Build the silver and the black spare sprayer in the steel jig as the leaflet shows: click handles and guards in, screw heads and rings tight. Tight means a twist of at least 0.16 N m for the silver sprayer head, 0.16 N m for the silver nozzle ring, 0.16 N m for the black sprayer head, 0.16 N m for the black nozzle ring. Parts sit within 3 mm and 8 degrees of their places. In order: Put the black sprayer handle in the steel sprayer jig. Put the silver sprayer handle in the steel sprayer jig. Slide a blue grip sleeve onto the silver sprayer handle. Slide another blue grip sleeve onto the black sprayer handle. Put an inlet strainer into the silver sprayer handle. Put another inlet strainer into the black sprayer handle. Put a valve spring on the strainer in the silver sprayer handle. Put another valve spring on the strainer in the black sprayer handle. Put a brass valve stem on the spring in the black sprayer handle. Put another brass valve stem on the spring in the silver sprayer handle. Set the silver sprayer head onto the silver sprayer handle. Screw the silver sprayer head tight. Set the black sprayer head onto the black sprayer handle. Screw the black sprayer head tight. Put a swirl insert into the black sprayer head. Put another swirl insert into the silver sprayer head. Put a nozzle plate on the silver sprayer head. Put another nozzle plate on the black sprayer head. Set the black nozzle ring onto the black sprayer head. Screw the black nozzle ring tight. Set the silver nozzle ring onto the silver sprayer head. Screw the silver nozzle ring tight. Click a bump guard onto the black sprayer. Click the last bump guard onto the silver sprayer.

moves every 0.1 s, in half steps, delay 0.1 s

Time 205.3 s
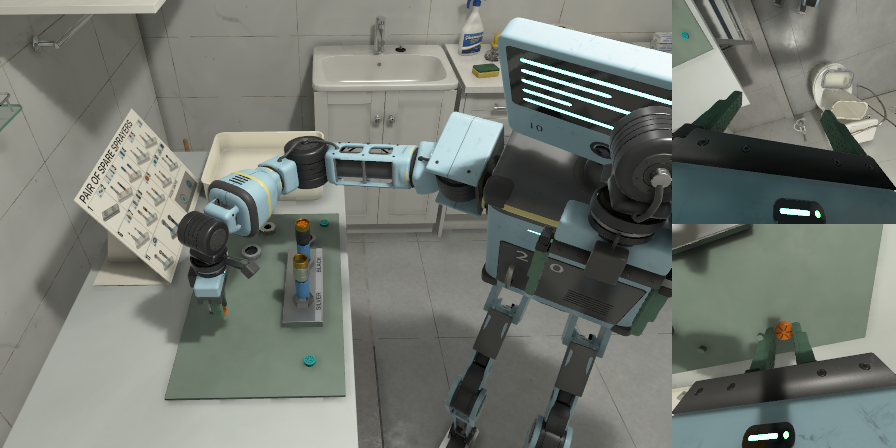C540 R438704424499600498502498400023e481653488 L572616351499600500585501448110e639598337

R574436533
R576438536
R579440536
R581442535
R579446536500498500500e532468549
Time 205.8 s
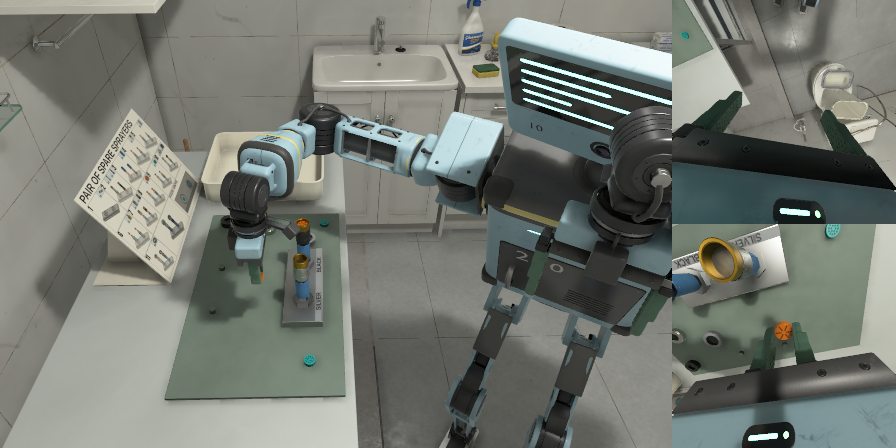C540 R457689433499600498502498400023e488641505 L572617351499600500585501448110e639598337

R576456536
R569468531
R554484524500500497500
R536498516
R519508509
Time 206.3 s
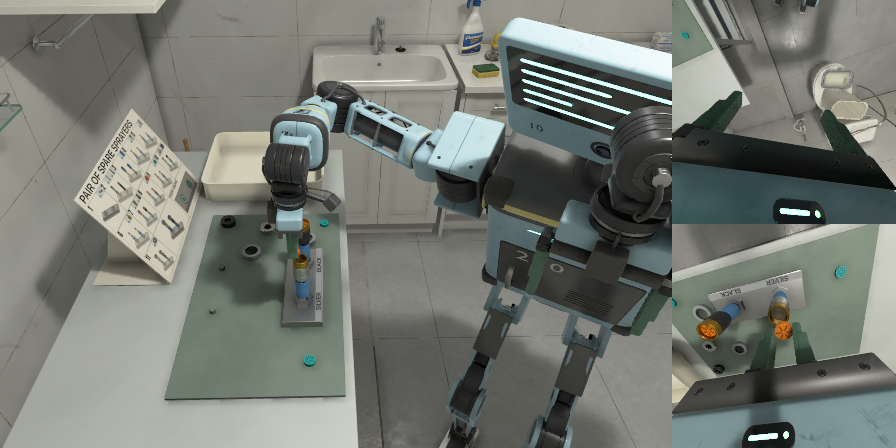C540 R477679442499600498503498400023e496634516 L572616351499600500585501448110e639598337

R510512505
R506510503
hold
hold
hold
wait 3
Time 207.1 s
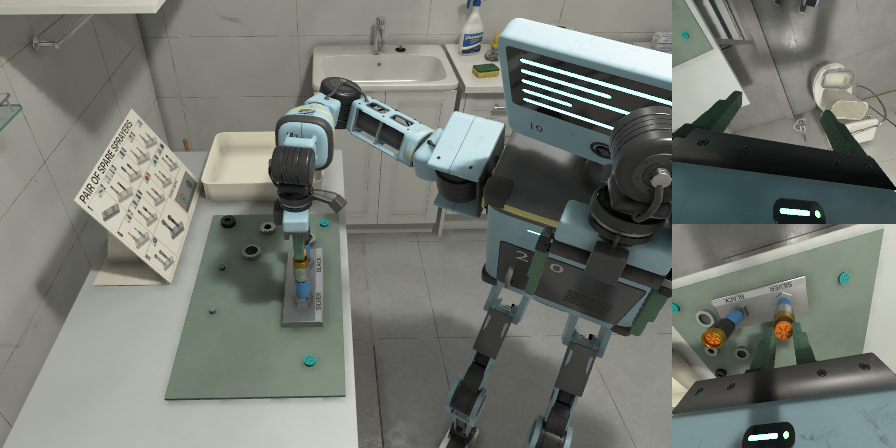C540 R479681443500600498503498400023e498632518 L572616351499600500585501448110e639598337

R499508499
R499516499
R500516500501500499500
R500508500
R499504499
R497502500
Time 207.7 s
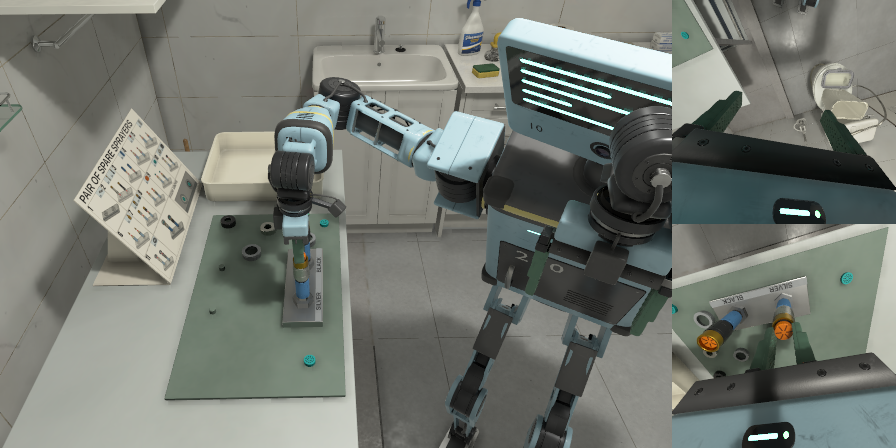C540 R479684443500600499503499400023e498632518 L572617351499600500585501448110e639598337

R500502500
R503502500
hold
R500500503
R500502503
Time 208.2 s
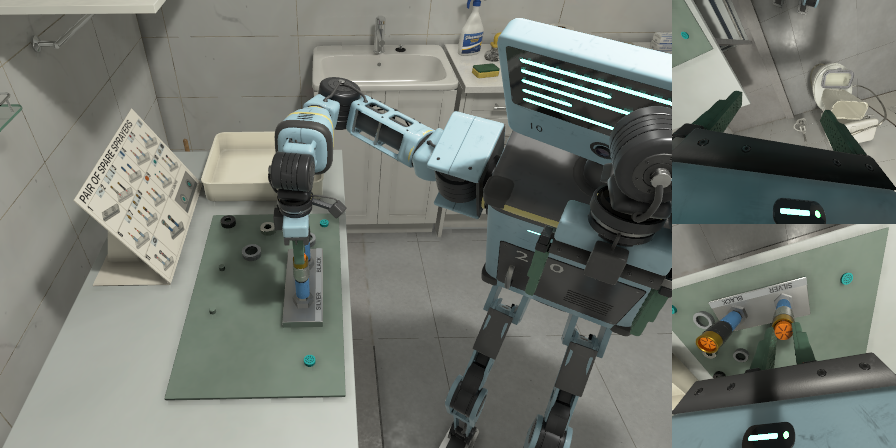C540 R479684443500600499503499400023e498632518 L572617351499600500585501448110e639598337

R500504500
hold
hold
hold
R500500500500500500518
hold
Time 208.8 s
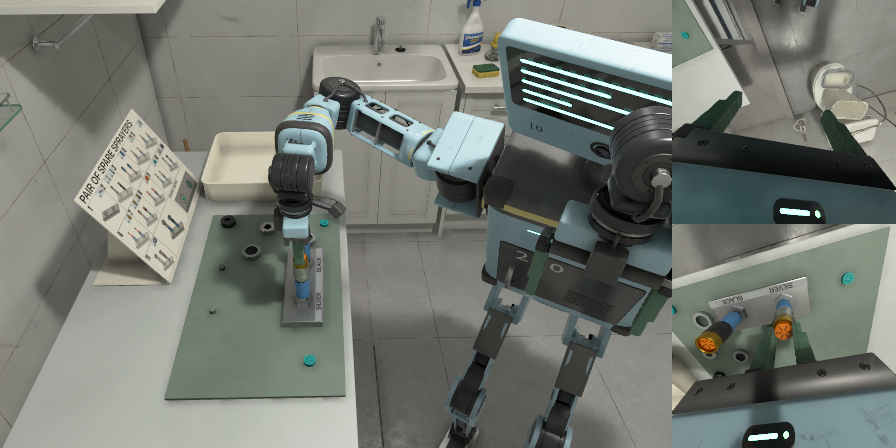C540 R479684443500600499503499400023e498632518 L572617351499600500585501448110e639598337

hold
hold
hold
hold
R500488497500500500504
R502478493
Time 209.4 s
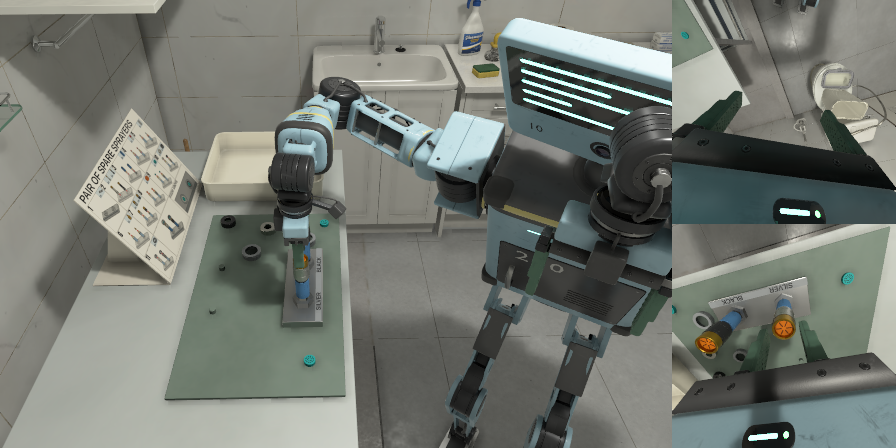C540 R479685443500600499503499400041e498632518 L572616351499600500585501448110e639598337

R502478487
R502484482
R504490463
R509500445
R512520427500498500500
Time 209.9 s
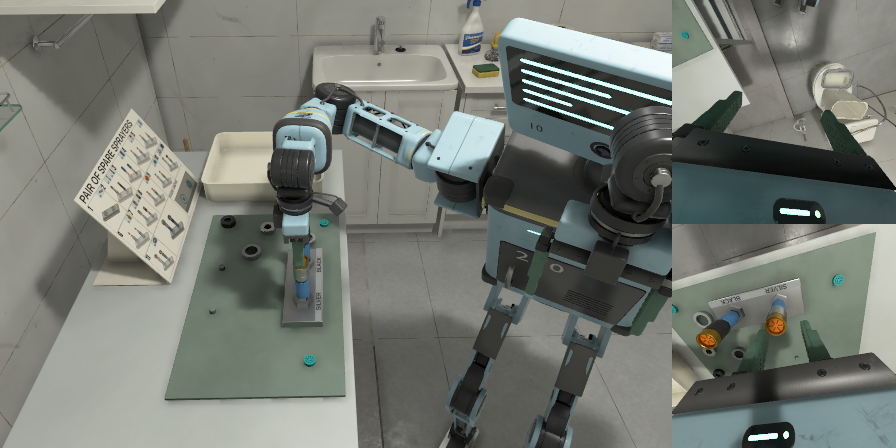C540 R480680438500600499503499400045e494635514 L572616351499600500585501448110e639598337

R512538416
R512554416
R512564421
R511572433
R510578442499498501500e487538450
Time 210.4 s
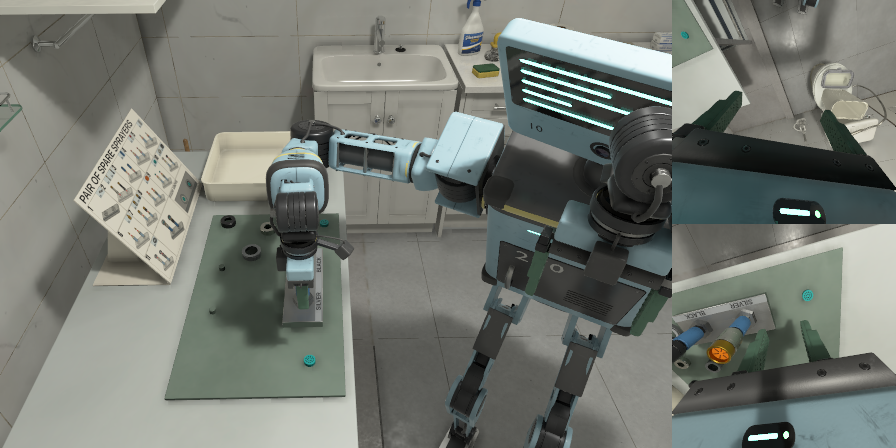C540 R483690417501600499504499400045e483648494 L572617351499600500585500448110e639598337

R508580455e493534463
R506580465e496528469
R504576478e499528482
R501564486e500522489
R500544494
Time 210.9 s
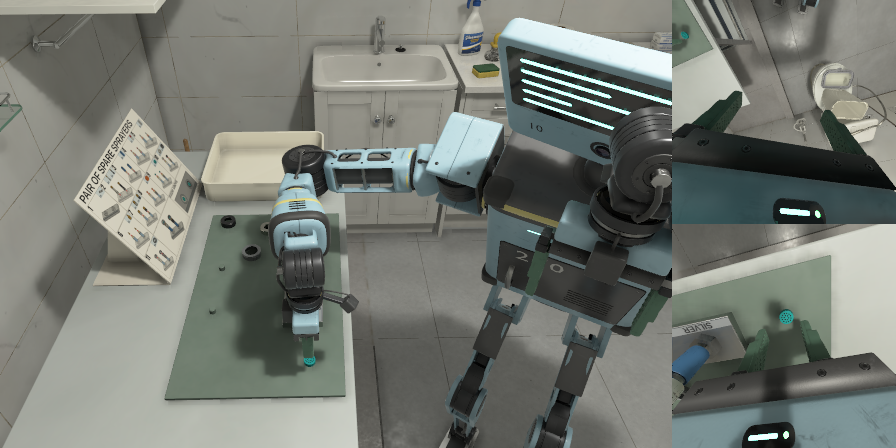C540 R485711405500600498505498400045e481658484 L572617351499600500585501448110e639598337

R501526499
R500512500
hold
R500500500
hold
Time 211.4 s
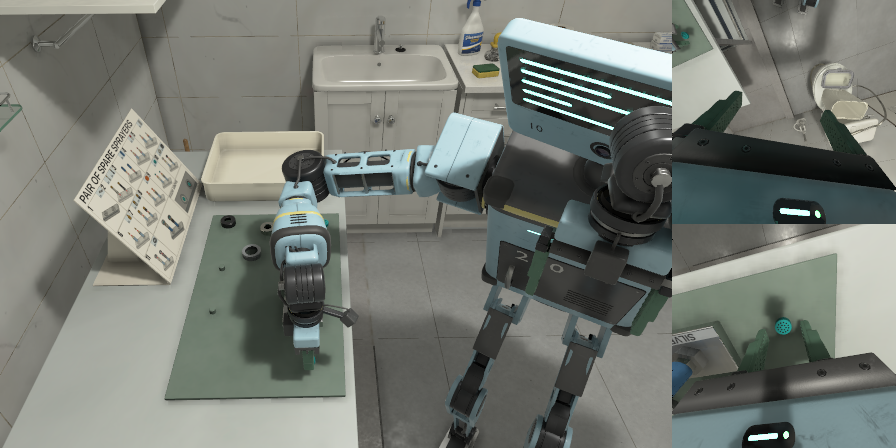C540 R485718405500600498505498400045e481660483 L572616351499600500585501448110e639598337

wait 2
R500510500500498500500
R499518501500496500500
R500520503
R500514500
R500508500
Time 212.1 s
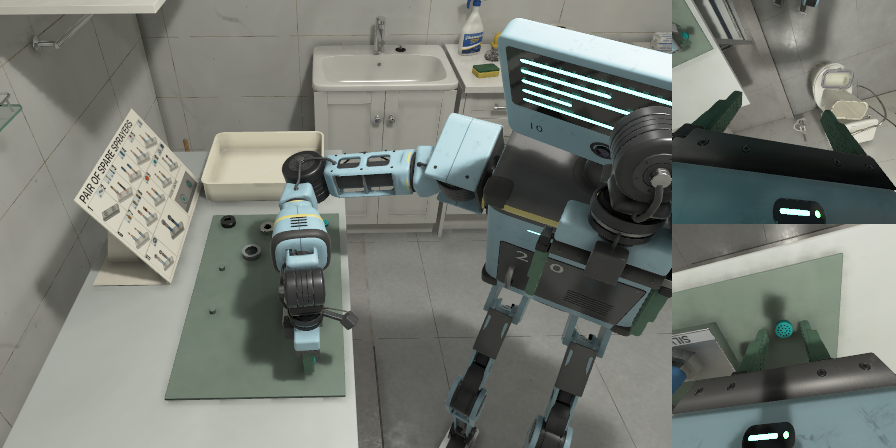C540 R485721405500600498506498400045e481661483 L572617351499600500585501448110e639598337

hold
R500500500
R500500500500500500476
hold
R500500500
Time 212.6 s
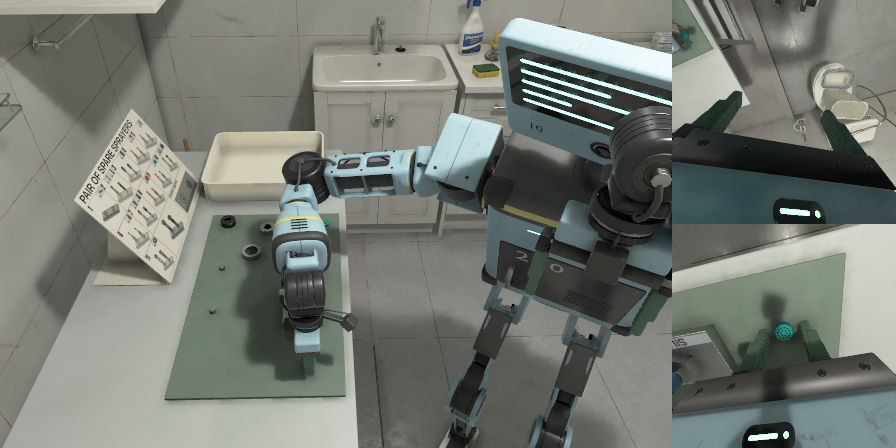C540 R485722405501600498506498400038e481661483 L572616351499600500585501448110e639598337

hold
hold
R500500500500500500497
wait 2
R500490500
R500478500
R500468500
R500460503
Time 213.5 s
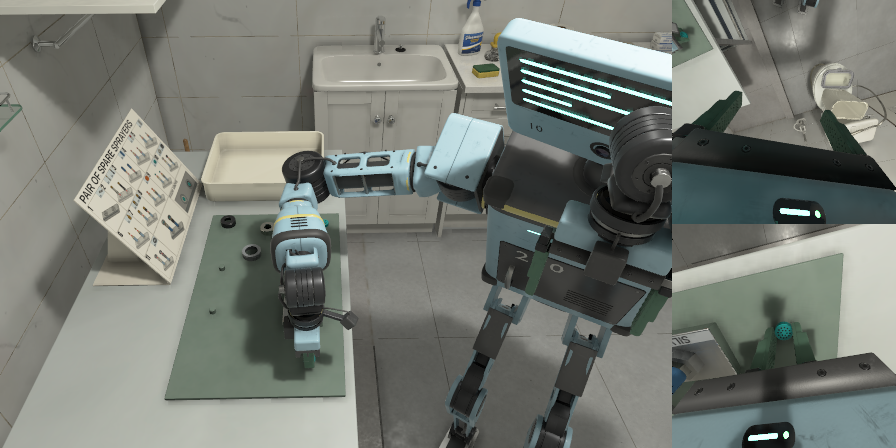C540 R485720405500600498506498400023e481660483 L572617351499600500585501448110e639598337

R498442513
R496422525500498500500
R493412542
R492416553
R492422562
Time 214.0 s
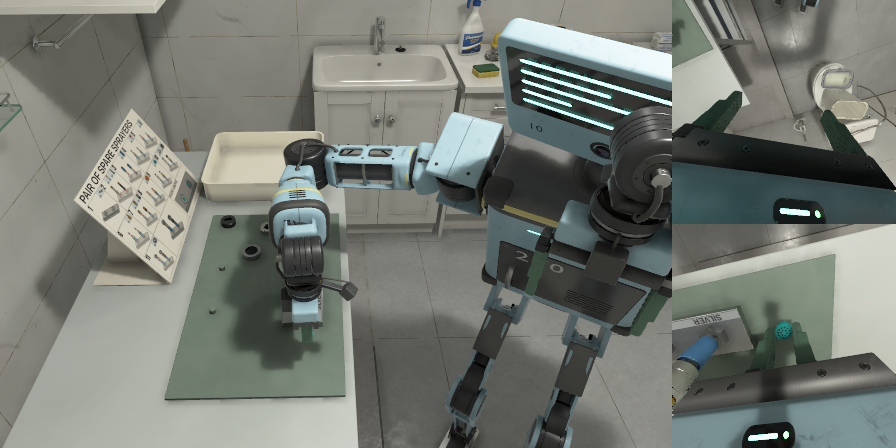C540 R484703410500600498507498400023e481653489 L572617351499600500585501448110e639598337

R490428566
R488432573
R488438579
R488450576500498500500
R490464569
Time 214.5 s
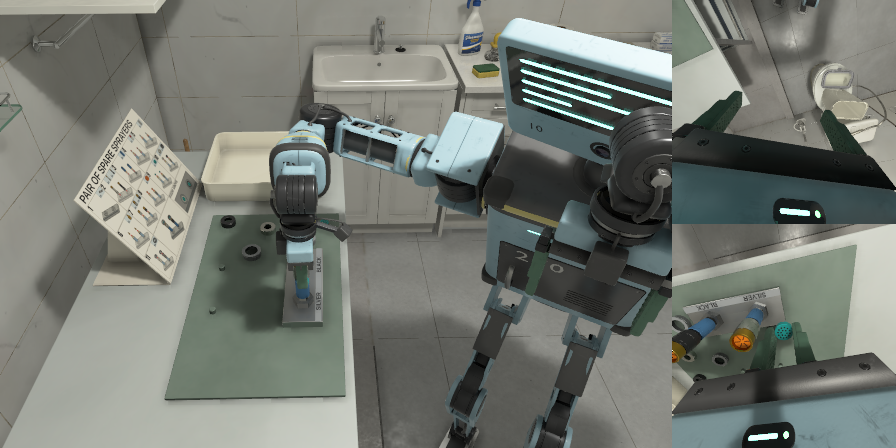C540 R481684429500600498507498400023e489639507 L572617351499600500585501448110e639598337

R492482556e536476545
R494496541e527488532
R496508522e516490518
R498512510
R500508503
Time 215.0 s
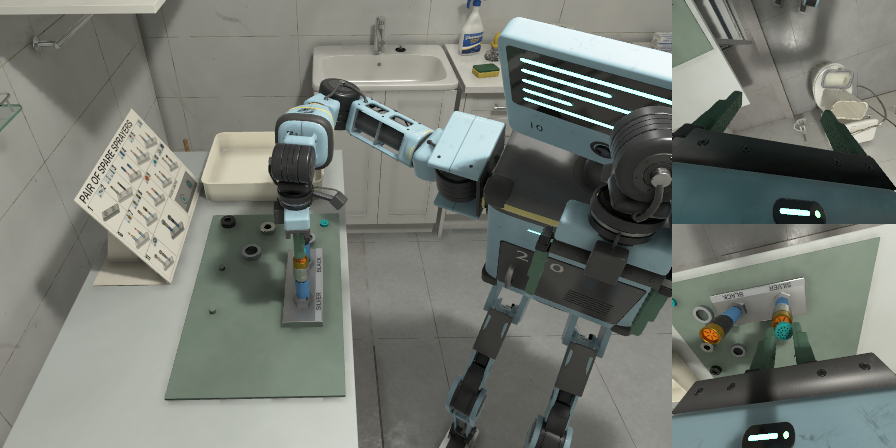C540 R479679442500600498508498400023e498632518 L572616351499600500585501448110e639598337

hold
hold
hold
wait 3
R500510500
R500516500501500499500
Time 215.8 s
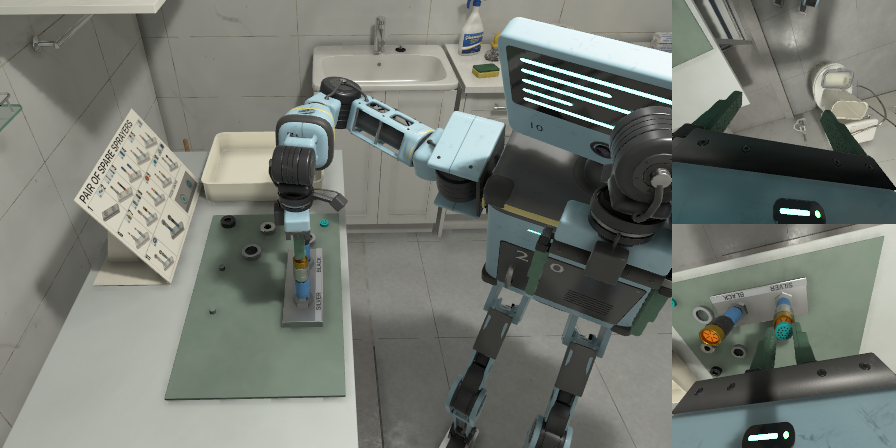C540 R479681443500600498508498400023e498632519 L572616351499600500585501448110e639598337

R500514500
R499508499
R497504500
R497502500
R501502499
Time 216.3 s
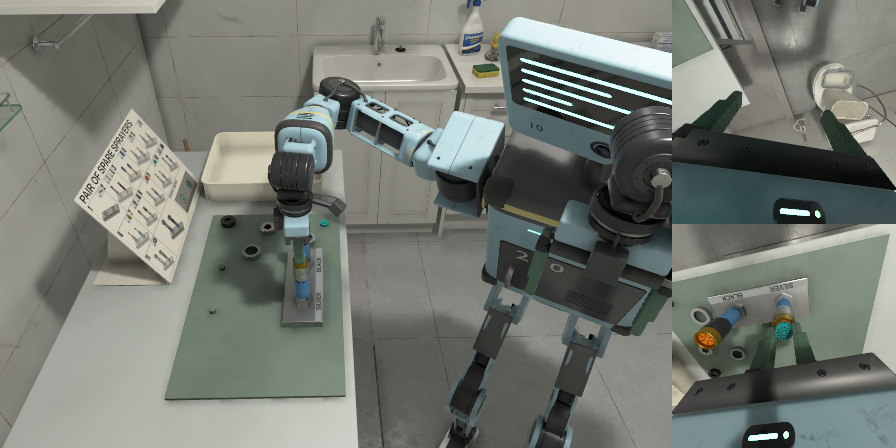C540 R479684443500600499508499400023e498632518 L572616351499600500585501448110e639598337

hold
R503502500
R501500504
R500502503
R499504499
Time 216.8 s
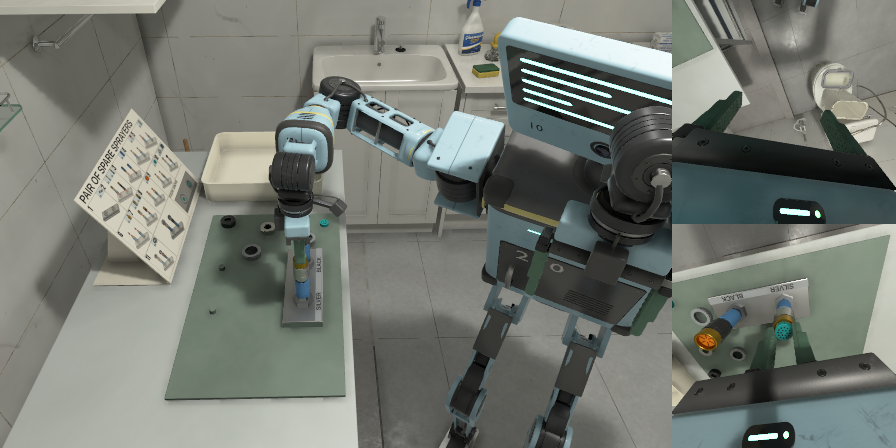C540 R479684443500600499508499400023e498632518 L572617351499600500585501448110e639598337

hold
hold
hold
R500500500500500500522
hold
hold
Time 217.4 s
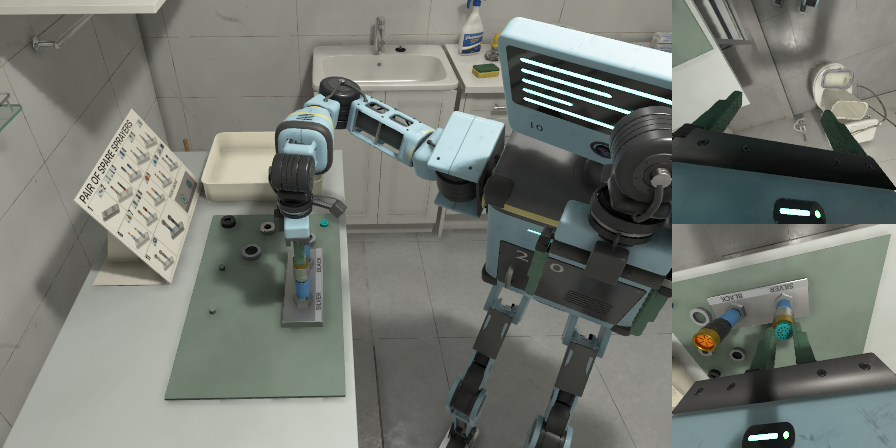C540 R479685443500600499508499400028e498632518 L572616351499600500585501448110e639598337

hold
hold
hold
R500490500
R500480500
R500472500
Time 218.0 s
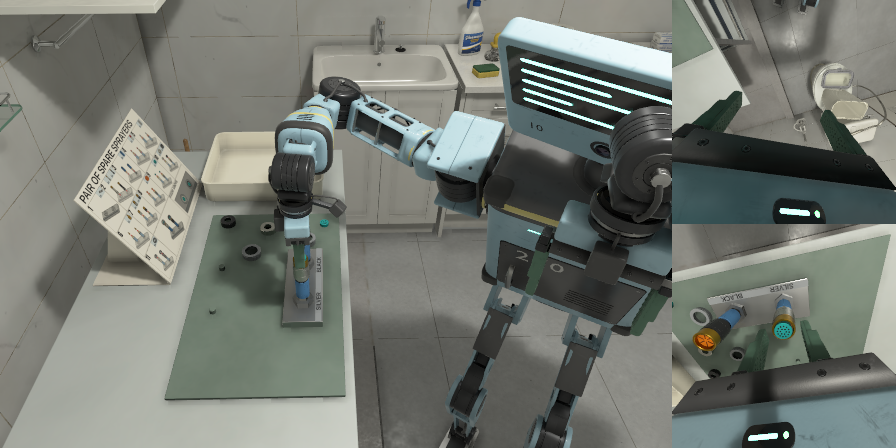C540 R479684443500600499508499400045e498632518 L572617351499600500585501448110e639598337

R500468500
R500472500
R501482499
hold
R500498500
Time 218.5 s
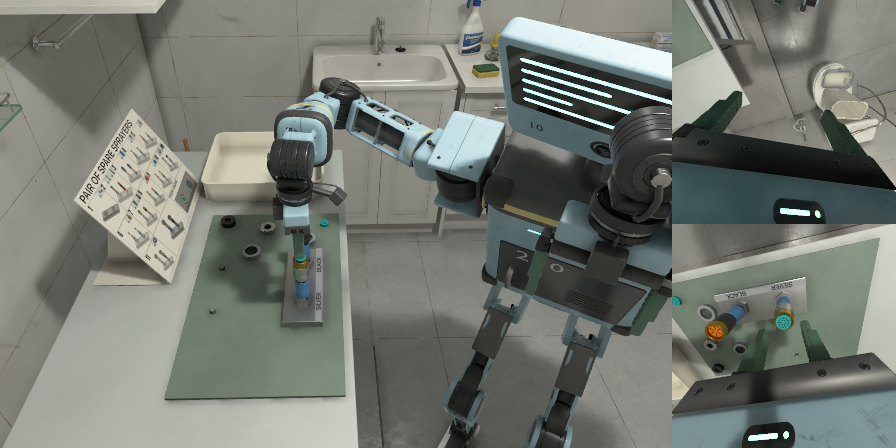C540 R479677443500600499508499400045e497632518 L572616351499600500585501448110e639598337

hold
hold
B498498496
B493494483
B485488465
B478482449
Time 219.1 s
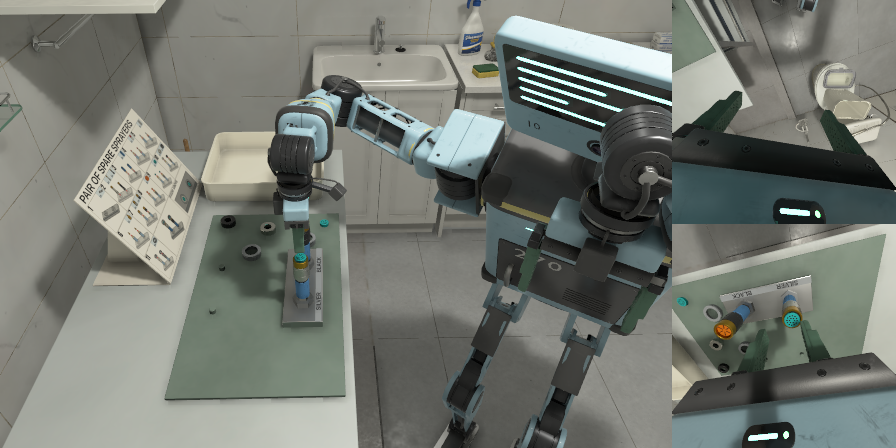C540 R479677446500600499506499400045e498632521 L570617353499600500584501446110e637598338

B474478439
B472478436
B474479439
B478482449
B485487463
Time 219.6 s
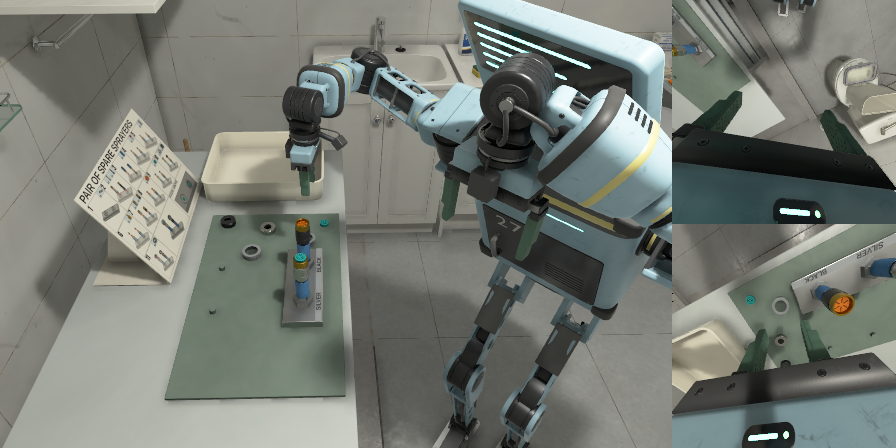C540 R482677500500600499483499402045e516632564 L548616388499600500569500428110e612598355

B492494481
hold
hold
hold
hold
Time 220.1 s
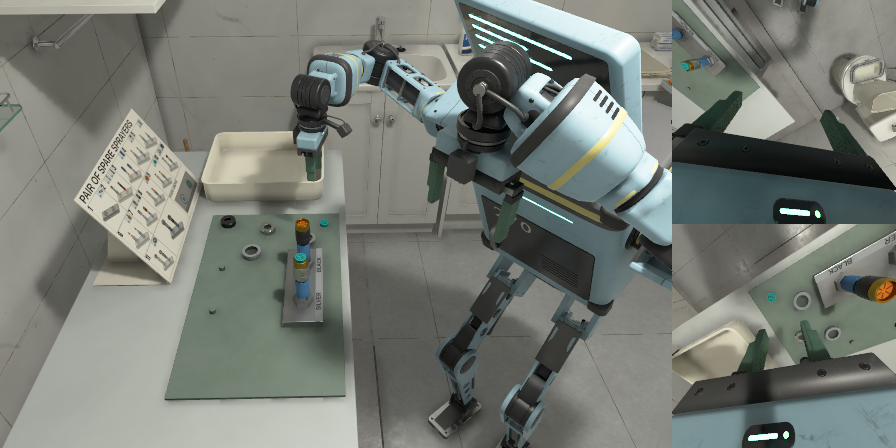C540 R484677510500600499478499402045e524632576 L545617394499600500566501425110e605598361

hold
hold
hold
hold
hold
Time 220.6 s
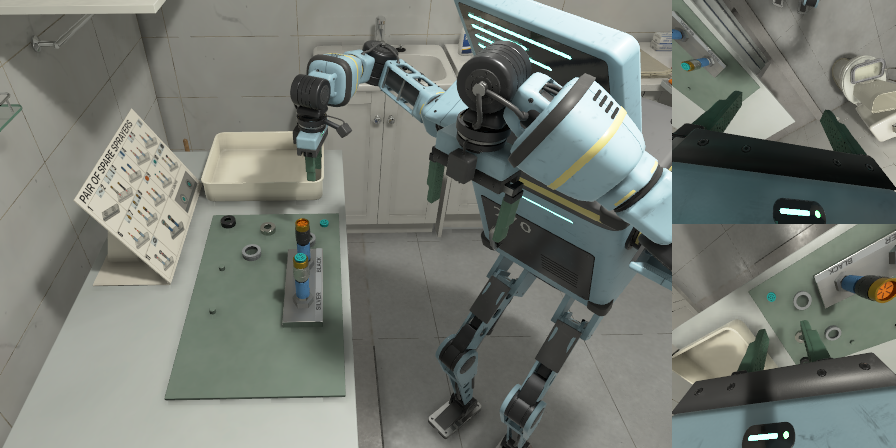C540 R484677510500600499478499402045e524632576 L545617395499600500566501425110e605598361

hold
Re503490500
Re507474499
Re509466498
Re509464498
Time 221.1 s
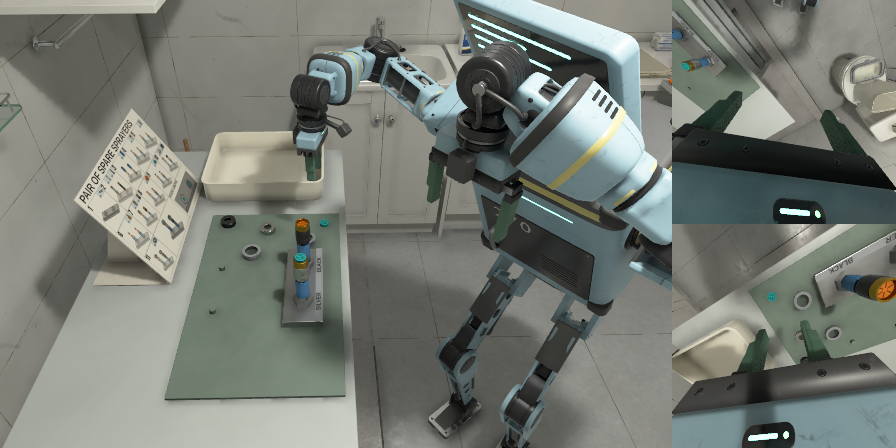C540 R484677510500600499478499403045e525630576 L545617395499600500566501425110e605598361

Re510460496
Re513454493
R500500500e513452491
Re513448488
R499498499e513446485
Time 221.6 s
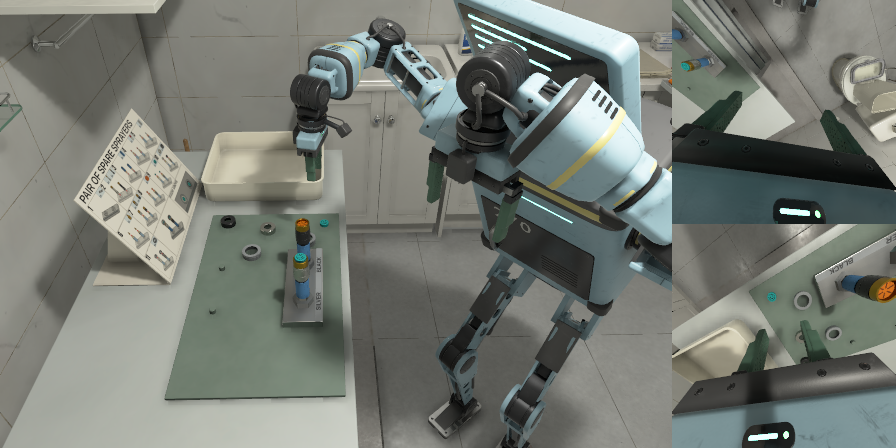C540 R484677510500600499478499402045e527618575 L545616395499600500566500425110e605598361

Re513444482
R499498501e515442478
R499498501e515442475
Re512460481
hold
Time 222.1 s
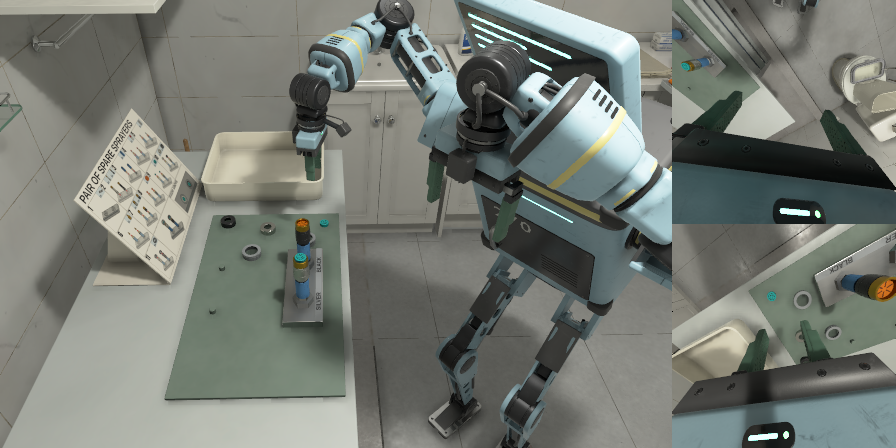C540 R484677510500600499478499403045e531603569 L545617395499600500566501425110e605598361

R500500500
R500500500500500503500
R500500500
R500500500500500500500
R501510501500498500500
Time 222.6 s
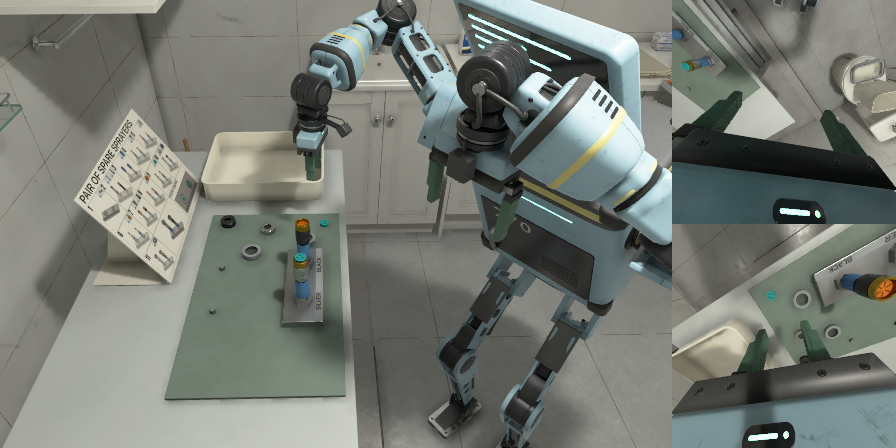C540 R484677510499600499478499403045e532601568 L545616395499600500566501425110e605598361

R504524504500496500500
R507550510500492500500
R508576514500488500500
R511594517500486500500
R513602518500486500500
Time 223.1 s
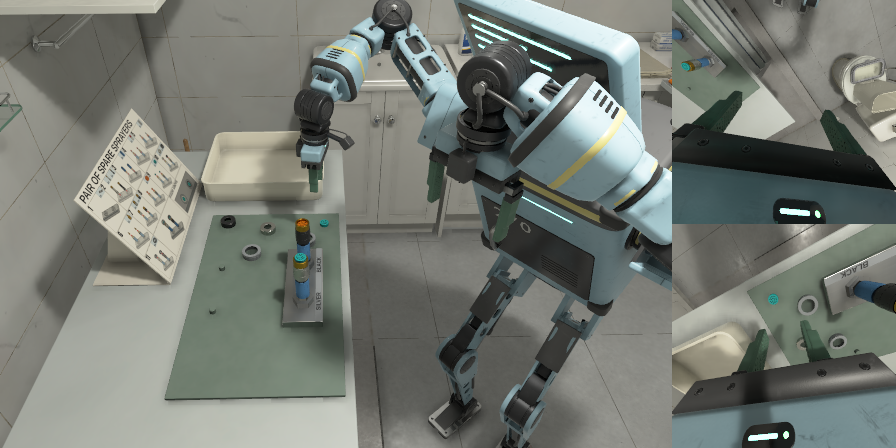C540 R486690512500600499485499401045e530604569 L545616395499600500566501425110e605598361

R513600518500486500500
R512592516500486500500
R511578515500488500500
R508562512500490500500
R504542507
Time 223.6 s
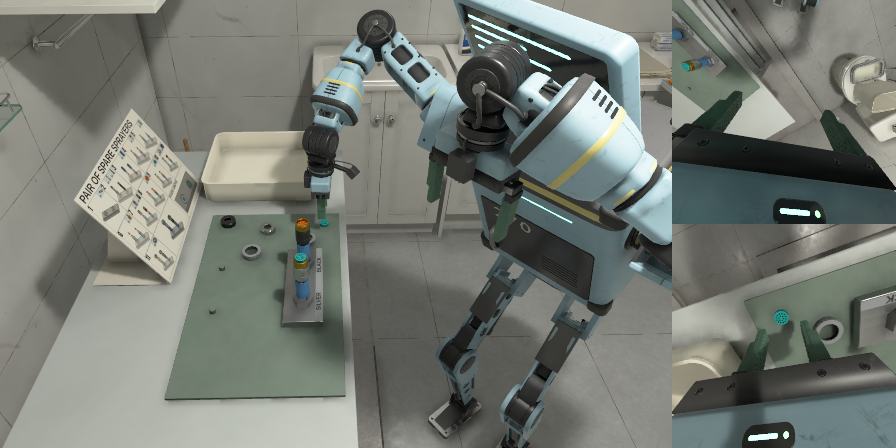C540 R489714516500600498497498400045e523612569 L545616395499600500566501425110e605598361

R503526503501496501500
R501512501
R500504500
hold
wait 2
R501508499499498499500
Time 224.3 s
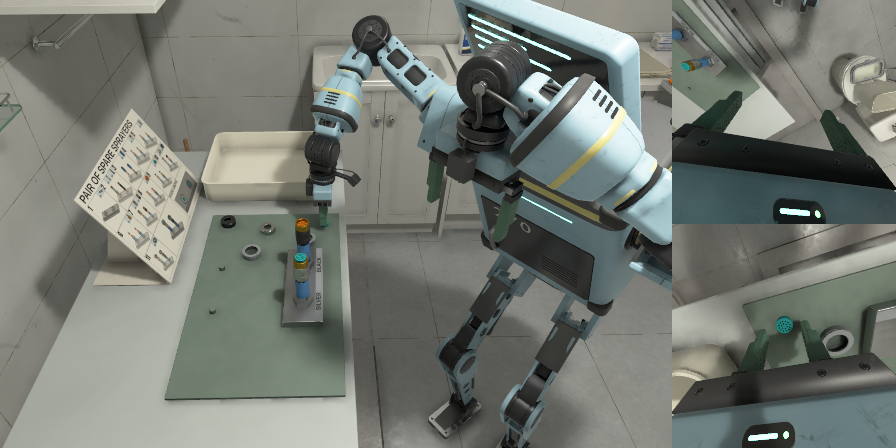C540 R489719517500600498499498400045e521615568 L545616395499600500566501425110e605598361

R501518499
R501520501
R501516501
R500510500
hold
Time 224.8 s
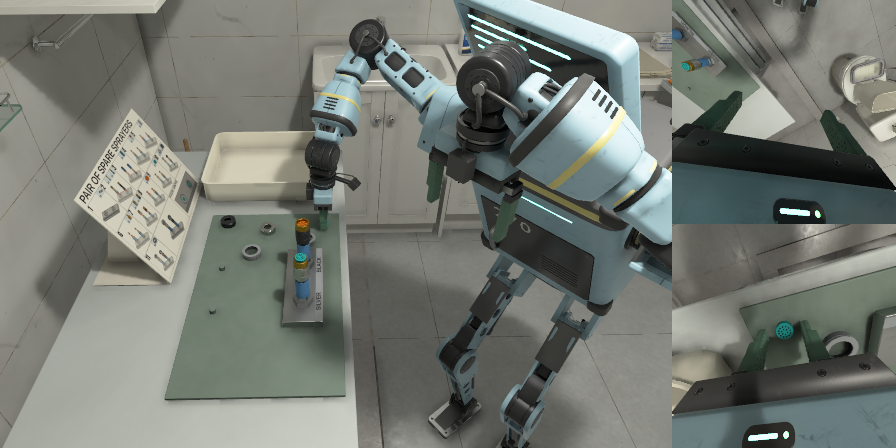C540 R489722517500600498500498400045e519617568 L545617395499600500566501425110e605598361

hold
R500500500500498500476
hold
hold
hold
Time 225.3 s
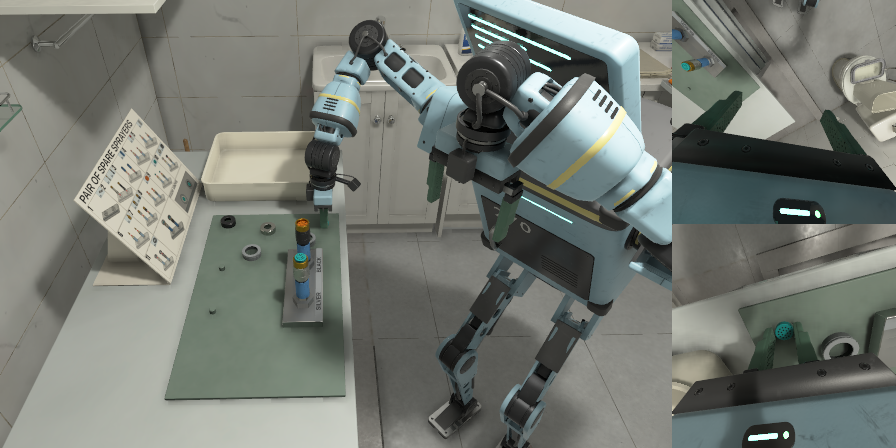C540 R489723517500600498501498400024e519617568 L545616395499600500566501425110e605598361

hold
hold
R500488497500498500497
R499478496500494500500
R499472493500492500500
R498468489500490500500
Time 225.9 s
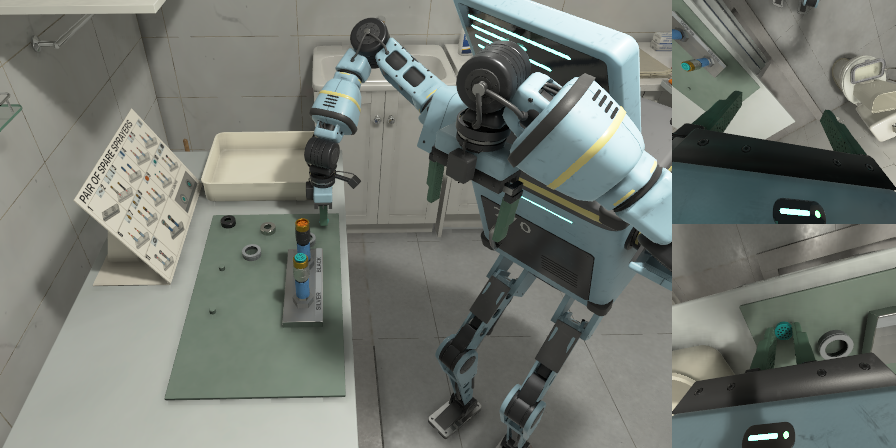C540 R489720516500600498504498400023e520616568 L545616395499600500566501425110e605598361

R495450477500484500500
R490430463500478500500
R487420450500474500500
R484420441500472500500
R483424434500470500500
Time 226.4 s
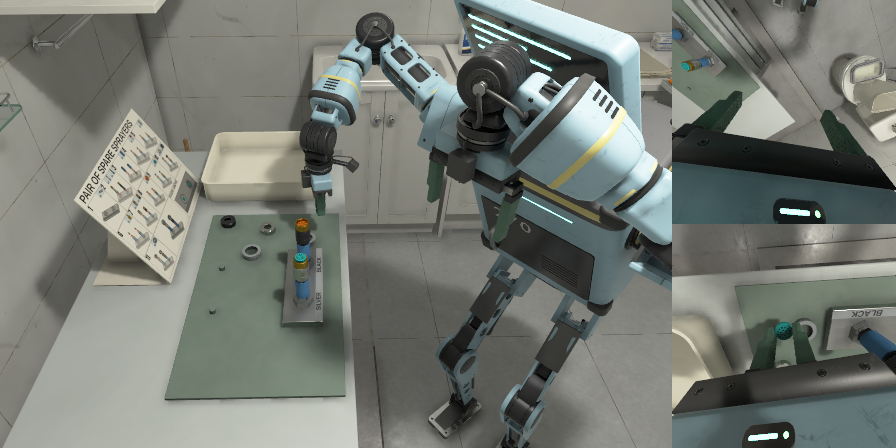C540 R487703507500600498523498403023e522613568 L545616395499600500566501425110e605598361

R483430434500470500500e464550493
R488446446499476499500e462566494
R490462460499484499500e464566490
R491472467500488500500e467554484
R491472467500488500500e473520479
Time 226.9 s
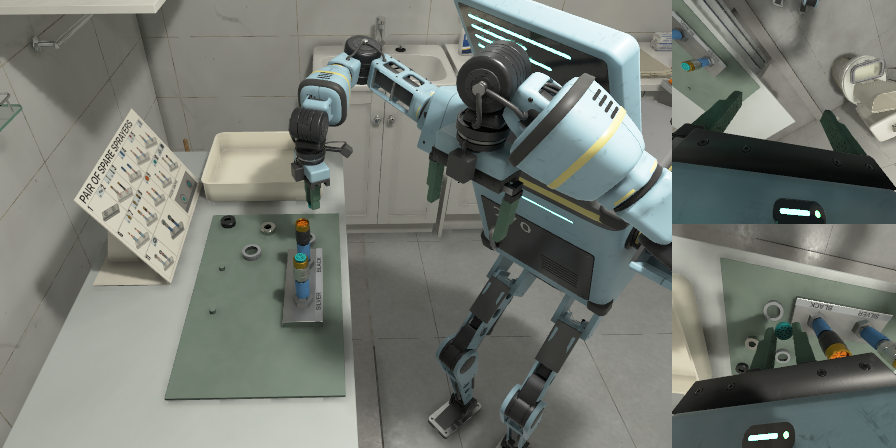C540 R484688494500600498542498409023e513626566 L545616395499600500566501425110e605598361

R490470463500486500500e480460467
R486462453499482501500e485418451
R484460441499480501500
R484468441499480501500
R485478446499482501500
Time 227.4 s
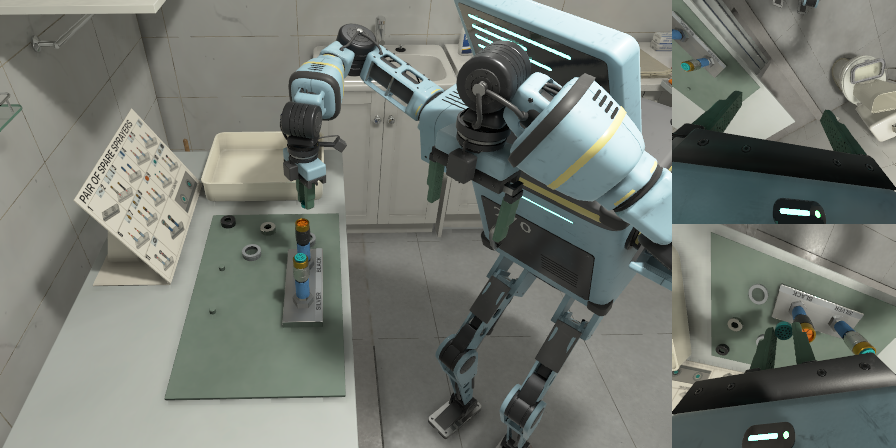C540 R480679482500600498557499418023e507615556 L545617395499600500566500425110e605598361

R490494457499486501500
R494506473499490501500
R496514484500492500500
R496518493500494500500
R497514497
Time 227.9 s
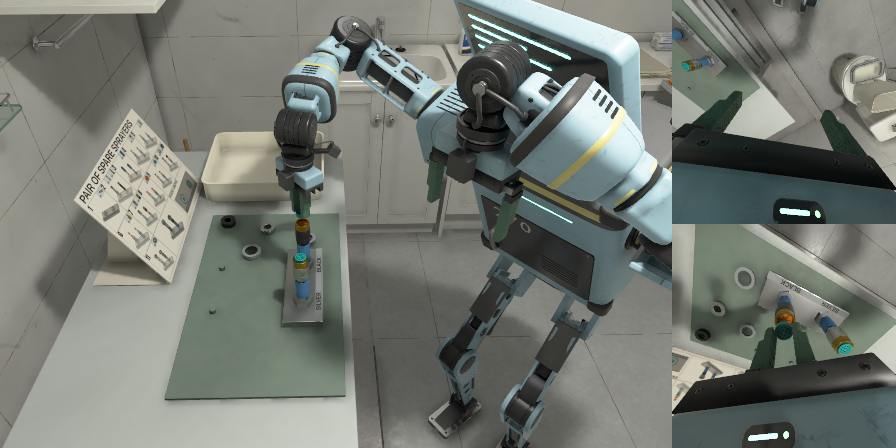C540 R478679473499600498566499424023e504608545 L545616395499600500566501425110e605598361

R500506500
hold
hold
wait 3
R501504501
R503510503501500499500
